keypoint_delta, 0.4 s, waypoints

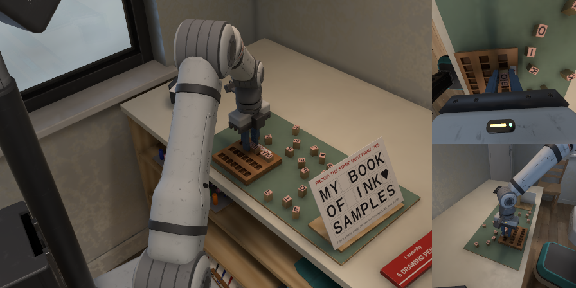R 33 830 1041, 0 100 0, 77 0 64, 22. Camera 876, -5 62 78, 100 8 0

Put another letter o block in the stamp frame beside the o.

R500495500494501495506501504
